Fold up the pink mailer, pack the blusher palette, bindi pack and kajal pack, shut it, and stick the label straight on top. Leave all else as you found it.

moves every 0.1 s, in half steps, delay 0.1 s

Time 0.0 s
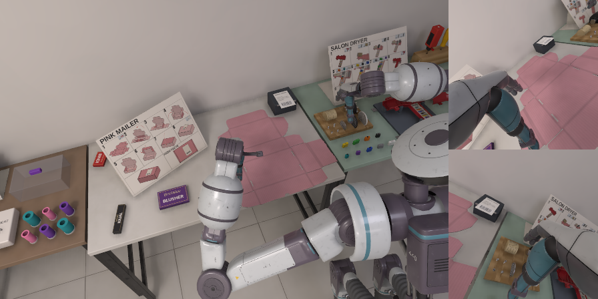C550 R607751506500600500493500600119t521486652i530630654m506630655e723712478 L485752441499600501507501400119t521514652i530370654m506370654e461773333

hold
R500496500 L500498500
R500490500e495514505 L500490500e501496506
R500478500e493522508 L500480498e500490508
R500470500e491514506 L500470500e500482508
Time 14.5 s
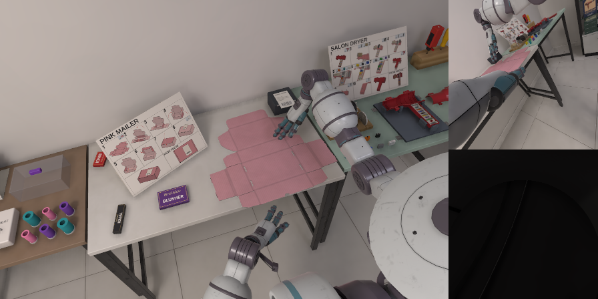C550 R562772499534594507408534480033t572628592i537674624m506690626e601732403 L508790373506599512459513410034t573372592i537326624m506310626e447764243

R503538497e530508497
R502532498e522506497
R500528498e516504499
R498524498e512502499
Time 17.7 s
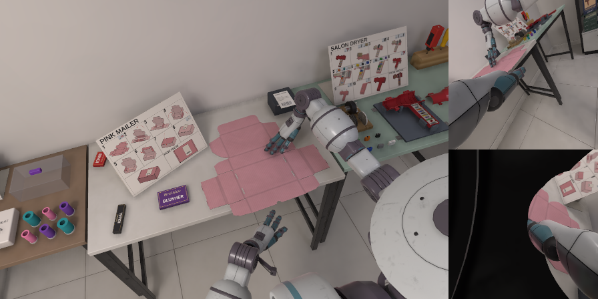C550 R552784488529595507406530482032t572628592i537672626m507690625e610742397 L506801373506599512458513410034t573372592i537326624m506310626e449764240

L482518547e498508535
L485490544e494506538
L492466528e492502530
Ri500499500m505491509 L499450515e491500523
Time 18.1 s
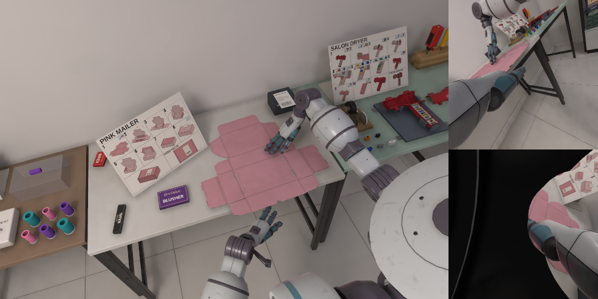C550 R552784488529596507406530482033t572628592i537674624m507690626e610742397 L503803382505599512458513410033t573372592i537326624m507311626e449766246

Ri500503495 L499444515e489498525
L497440525e488500537
Rm505492509 L494432538e486500556
L492424549e487500570
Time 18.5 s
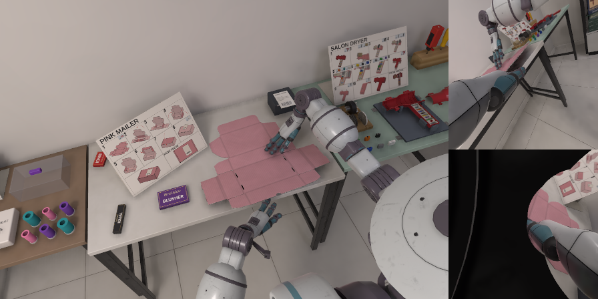C550 R552784488529595507406530482033t572628592i537673624m507689626e610742397 L502791385505599513458514410033t573372592i537326624m507311627e447766252

Ri500499500 L490422556500500498500m498499498
Ri501504495m504492509 L489424560
Rm504492508 L485428561m498498498
Rm504491509 L483430561
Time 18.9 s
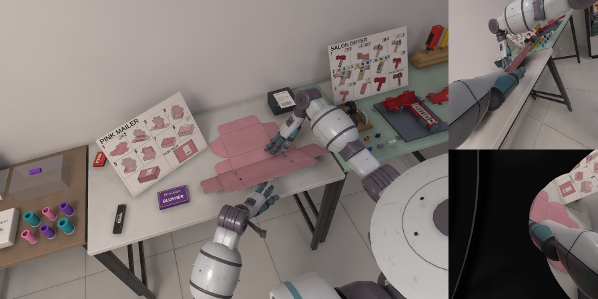C550 R552784488529596507406530482033t572628592i537673625m507690626e610742397 L500775397506599513458514410033t573372592i537326624m506311626e443765268

Ri500499500 L479432564500500500500m499499499
Ri500499500m504492508 L480442566m499499498
Ri500499500 L481452562
Ri501506492 L492476530
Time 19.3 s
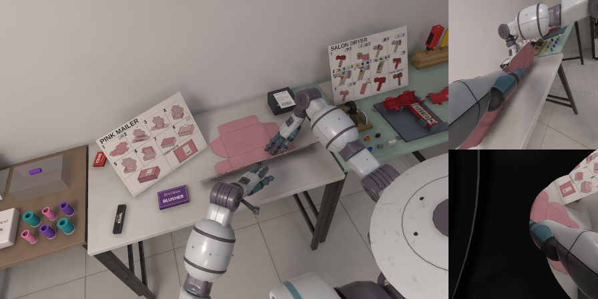C550 R552784488529596507406529482031t571629592i537671627m507689626e610742397 L497763408506599512458514410033t573372592i537326624m506312628e441761286

Rt504498501 L506508482
L520534440e508520433
Rt504498501m502493508 L523544417e507520408
Rt501500500i500499500 L525544409e504512399
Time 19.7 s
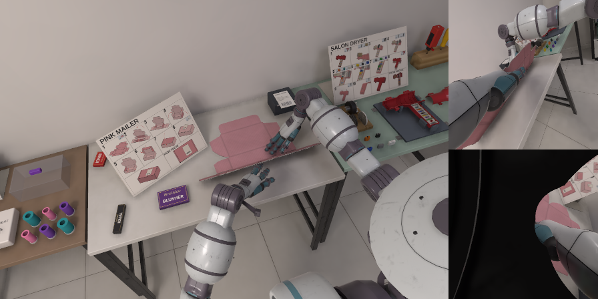C550 R552784488528596506406529481033t573628592i537674624m507689626e610741398 L498764404506599512458514410033t573372592i537326624m506311626e441762284

Rt499500500i500503495 L523546407m500498498e504504395
Rm503492508 L523546407e503498393
L522546405e505494390
R503500497 L520520432498500500500m500500501
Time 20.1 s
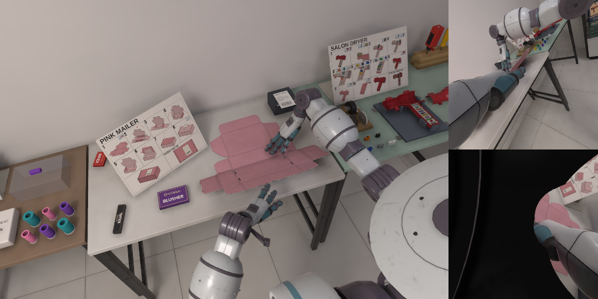C550 R552784488529596507406529481034t575627592i537673625m507689626e611742397 L503772386506599513458514410034t573372592i537326624m506309624e442763262

R503476495t499501500 L520476481496498501500m501501502
R502452498t501500500m503494506 L514462536493498504500m501502502
R502438500i500499500m500501500 L502484575489496505500m501500500
R516446499500504500500t499500500i500504495m498506494 L494508595485496505500m500501500
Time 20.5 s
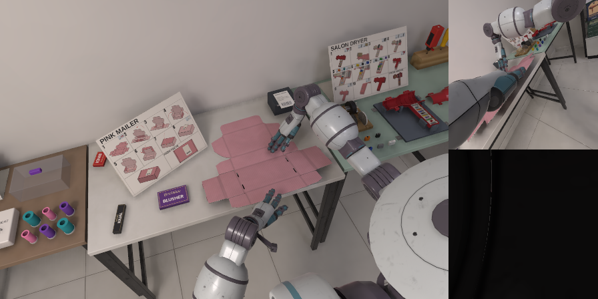C550 R552776487532594508408533480030t574627592i537674624m509683633e611741398 L507770382504599511459511409034t573372592i537326624m506310626e443764260

R536464498500512508500m497506494 L491516600485496505500
R561486499500520516500t499501500 L494524585489496505500
R576508500498526521500i500499500m499502498 L497536562495496503500
R580520499499528523500i500499500 L496550538498498502500
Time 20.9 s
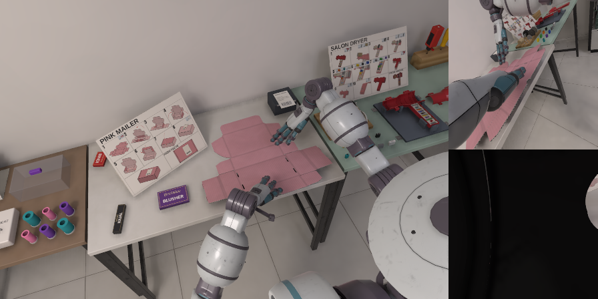C550 R561770487525597505404526490034t573628592i537675623m506689626e617742397 L504775401501600500462501407033t573372592i537326624m506311626e446766284

R576522500499530525500t501500500i500499500 L496560519
R572526501499530525500t499500500i501506492 L496564509500500500500e518514478
R564530502499530525500t499500500 L497564505
R547542508501528524500t500500499 L499554504
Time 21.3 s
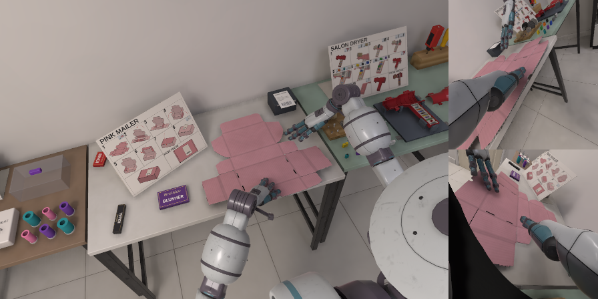C550 R576775487508600501401508512033t575627592i537672626m506690626e629751389 L504787405500600499463499407033t573372592i537326624m506311626e450768285

R523560513503528524500t498501500 L500546502
R500568518505528521500t498501500i500499500 L500538500
R484568522506526519500i501503495e475540460 L498536498m500501501
R483554516507518513500 L499534496m500501502
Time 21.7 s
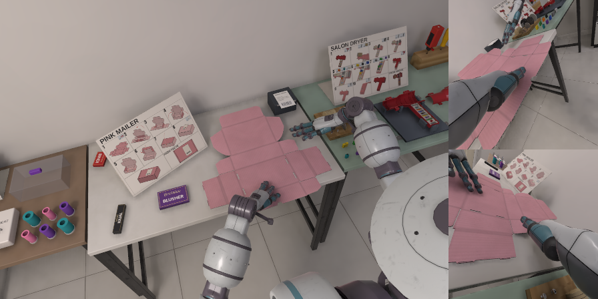C550 R579786490491600503406491532032t573628592i537672626m506690626e631760379 L504795406501600501463501407035t573372592i537325623m507308623e452770282

R489532506i501506493 L500528498i500498496m500502503
R495506507 Li500503503m500503504
Li500499498m499505506
R498506502500500500500i500499500 Li500499497m499505506
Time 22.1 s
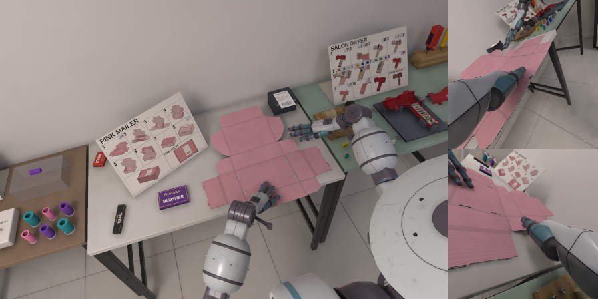C550 R577791492487599506408486537034t573628592i538675623m506690626e628763376 L504796406502600505463506407037t573372592i537323620m507307621e452771278

Rt504497498i500505494 Li501499496m500505507
Ri500505494
Rt504497498 Li501502499m500507509
Rt505495498i500502497 Li501499497m500510512
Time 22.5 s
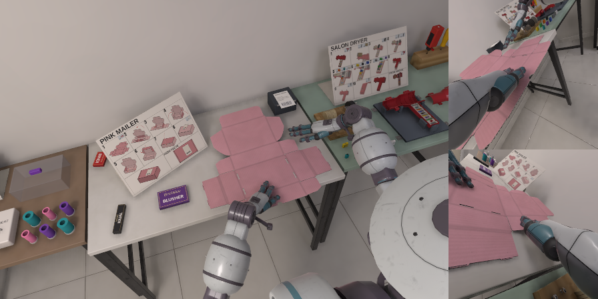C550 R577791492487599506408486537038t576626590i538679619m506690626e628764376 L504797406502600505463506407039t573372592i538322616m506305619e452771277

Rt507494498 Li500501501m499511513
Rt510493498i500499500 Li500500501m499512514
Rt516491498i500498502 Li500500502m500513514
Rt518489498 Li499500502m500513515
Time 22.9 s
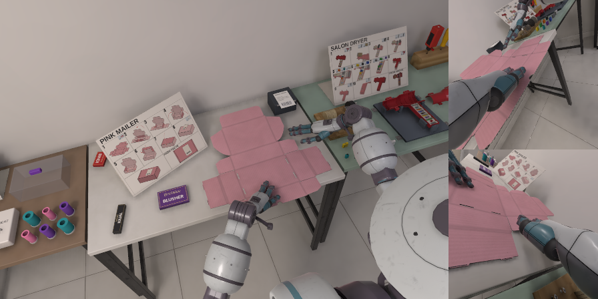C550 R577791492487599506408486537045t585619588i538678618m506690626e628764376 L504797406501600506463506407038t573372592i538322617m506306620e452771278

Rt518489497 Li499502503
Rt517488497 Li500501502m500514516
Rt516487496 Li500501502m500515516
Rt514487496 Lm500516517
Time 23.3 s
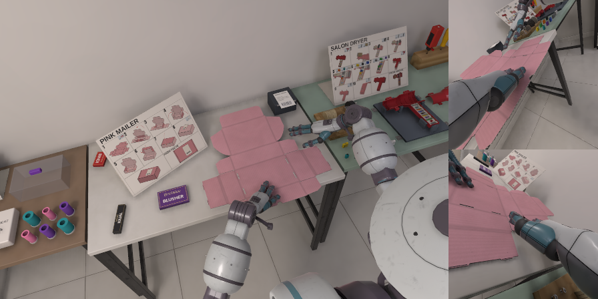C550 R577791492487599506408486537058t607605584i538677619m506690626e628764376 L504797406502600506463506407038t573372592i538322618m506307621e452771278

Rt513488496 Lm500516517
Rt512488496
Rt510488497 Lm500516516
R498500502t507490497 Lm500516517
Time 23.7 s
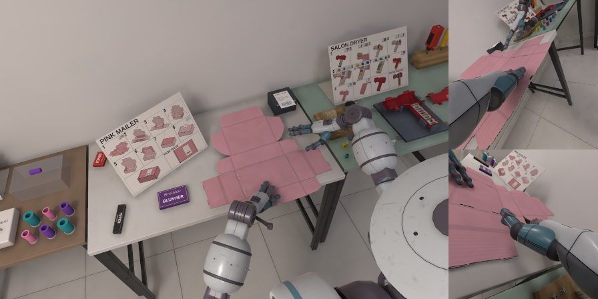C550 R577792492487599506408486537074t624589579i538677619m506690626e628764376 L504796406502600506462506408037t573372592i538322619m506307622e452771278

Rt505492498 Lm500517517
R498502502t505492498 Lm500518518
R498502502t506492497 Lm500519518
Rt506491497 Li500500499m500519519
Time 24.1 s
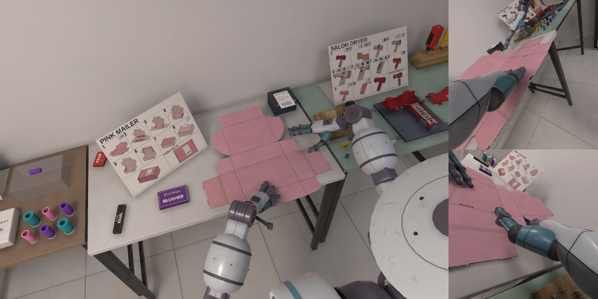C550 R577792492487599506408486537085t631578576i538677619m506690626e628763376 L504796407502600506462506408037t573372592i538323620m506308623e452771278

R497504503t506491497 Lm500520519
R479520505500504502500t506491497 Li500500499
R459534509501506504500t506491496 Lm501521519
R447538518501504506500t505492496 Lm501521520
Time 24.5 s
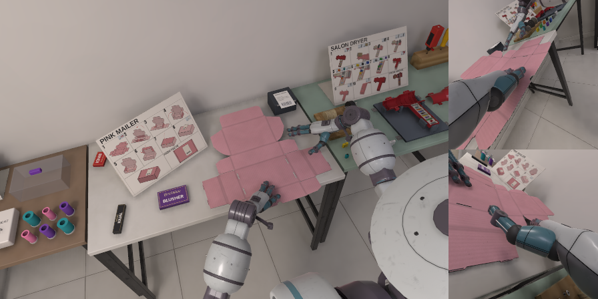C550 R574794492486599506409485538096t639567572i538677619m506690626e627764376 L504796407501600506462506408036t573372592i538323619m506309623e452771278

R441528529504498507500t504492496 Li500500501
R440518536503494505500t503494496 Lm501521520
R443508537503490503500e483462545 Lm501522520
R452492535503484503500t501500498i500501499e491450553
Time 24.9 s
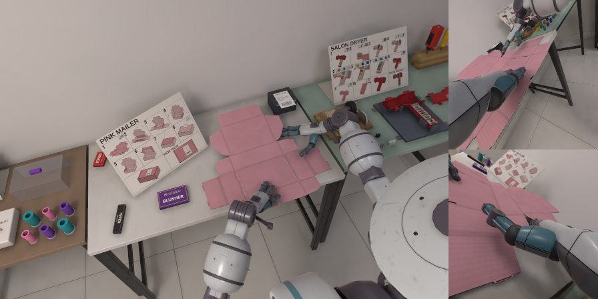C550 R562800498482598507409481536104t644558567i538676620m506690626e619761379 L504796407502600507463507408036t573372592i538323619m505310625e452771278

R466482530502476502500i500503497 Lm502521520
R477472517502470500500t500501499i499504496
R487470505500466498500t501500498i499504495 Lm503520519
R491468498500464498500i500503496 Lm504520518
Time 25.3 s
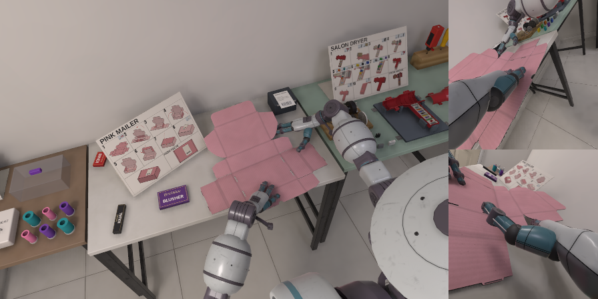C550 R555795503480598505404480518105t644559566i537679618m506690626e616750391 L504796407502600507463508407035t573372592i538323620m504311626e452771277

R492464493499462496500i502504494
R495460489498462492500t501499498i504504494
R500450482500464490500t501499498i505504494 Lm505519517
R505444466508468490500t501499498i507504494
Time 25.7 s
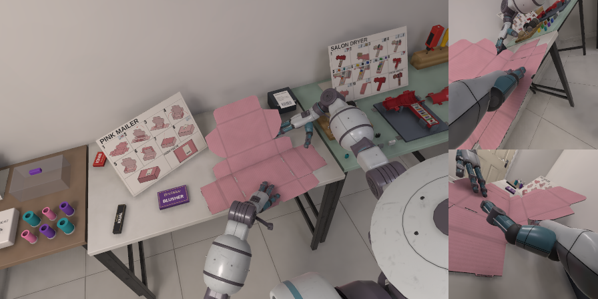C550 R555788501483599500402483491106t646558563i537678619m506690626e614739400 L504796407502600508463508407035t573372592i538323620m504312627e452771277

R514444450514474489500t501499498i506504494
R520460432519482492500t501499498 Lm505518516
R524478425521486495500t501499498i503504494 L501522496
R525502427522492497500t501499498i500505493 Lm503517515
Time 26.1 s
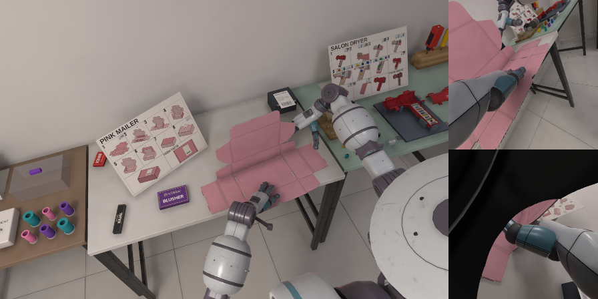C550 R558777490490599510404493475108t647556561i540679618m506690626e620744395 L504796407502600508463508407034t573372592i538323620m507312627e452771276

R521514436520496498500t501499498i498505493 Lm503517515
R519524445516498499500t501499498i497504493 Lm503516515
R517524455514498499500t501499497i499504494
R511516475508498498500t501499497i503503494
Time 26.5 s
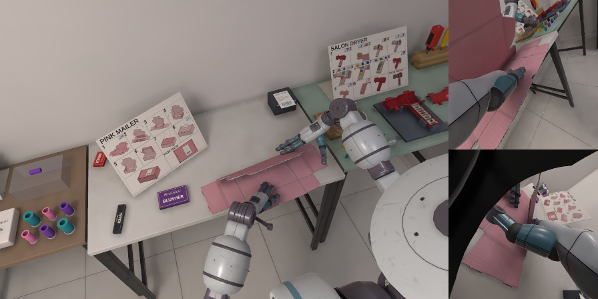C550 R563780477492597524404499472111t648555558i535683612m506690626e631759381 L504796406502600508463508407035t573372592i538323620m507312627e452771276

Ri507503494 Lm502516515
R500504502500498500500t501499498i512501497
R499504504498498500500t501500498i513501497 Lm502515515
R495494524490500502500t501500498i513500498
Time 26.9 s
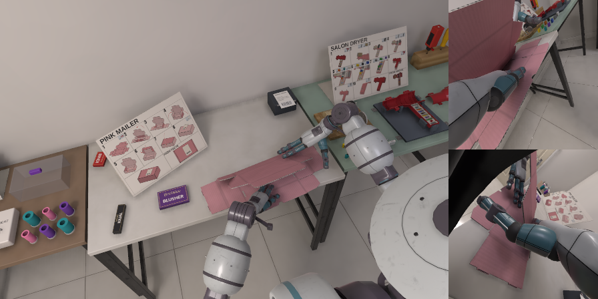C550 R564781475492596527404500473113t649554556i537685610m506690626e634762376 L504796406502600508463508407035t573372592i538323620m507311627e452771277

R488484550482502504500t500500498
R487490572478506503500t500500499i502500500
R487506581478510503500i491501500 Lm502515514
R493518579482512502500t500501500i487500500
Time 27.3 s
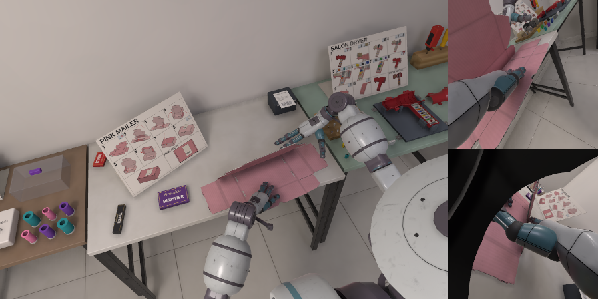C550 R561779485490599514403493477112t650554553i547684611m506690626e628754386 L504796406502600508463508407035t573372592i538323620m507311627e452771277

R506520574486514501500i487498503
R543516554492514502500i488494507 Lm502514513
R577508534498510500500t500500501i499494508
R598502517502508500500i505495507
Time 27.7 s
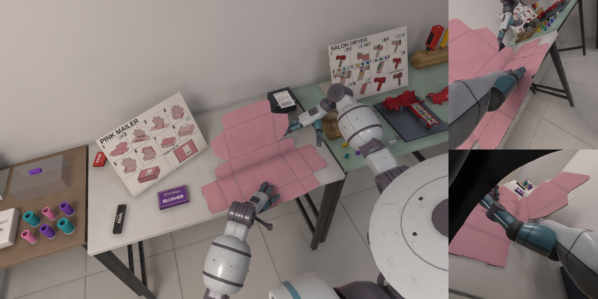C550 R564781497489599505402490486110t650555553i531681614m506690626e622742397 L503796406502600508463508407035t573372592i538323620m507311627e452771276

R593490504502508498500i507498503 L502516498
R571474470496504493500t500499501i504500500e548524475 L502496498m502513513
R544456437493498487500 L504472499
R521444418494494481500 L504452499
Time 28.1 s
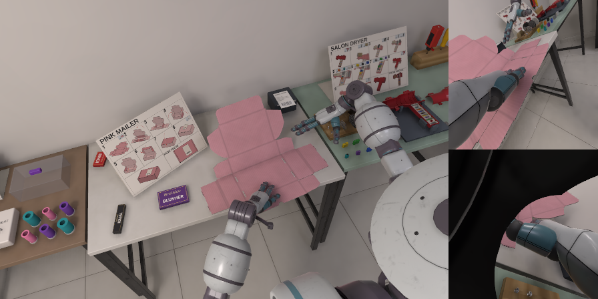C550 R583779497491599505401492491108t650555554i537677620m506690626e633745394 L504795406502600506463507407034t573372592i538323620m506312628e452771277

R507438412495492477500e546510478 L503444493m501509508
R487440415498488472500e560484495 L499458469496504501500m499496497
R471448422499484469500e567458514 L497484441500508500500m498490491
R463458434500484473500e555448525 L494508415502512498500m499490490
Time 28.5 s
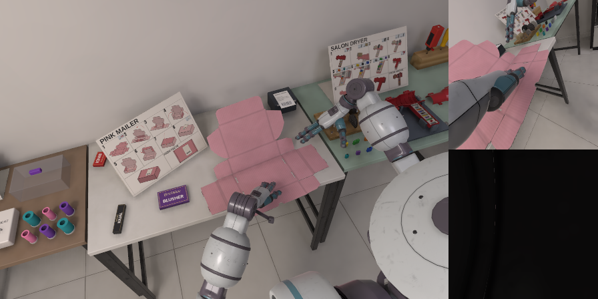C550 R585765477511599505402511484109t650554555i537677619m506690626e644747389 L504785402501600502461502408030t573372592i538323620m507320636e449768282

R464468448500486480500e539450526 L492518406503514497500m499493492
R477484470499492488500e520468518 L491526402505514495500m500496495
L492526406505512495500
L495520421503510497500
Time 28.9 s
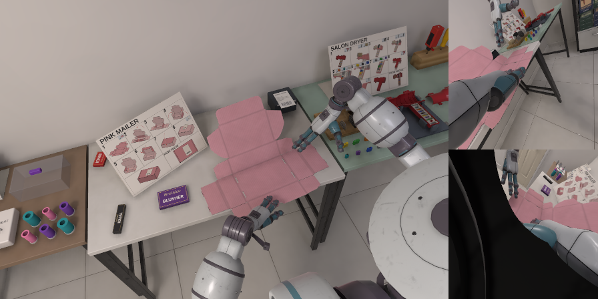C550 R579758469524597508406525476109t650554555i537677619m506690626e653738393 L503788382503600506452507412035t573372592i538323620m506311627e442764261

L497516439502508498500
L497510468500506498500
L499506488
R500502500
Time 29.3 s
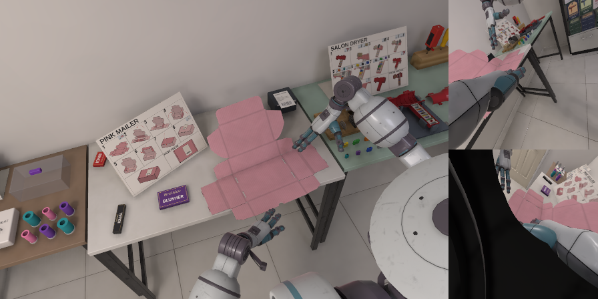C550 R580758469523597507406524476109t650554555i537677619m506690626e653738394 L502790372504600508448509415035t573372592i538323620m507311626e437757246

hold
hold
hold
L500502498
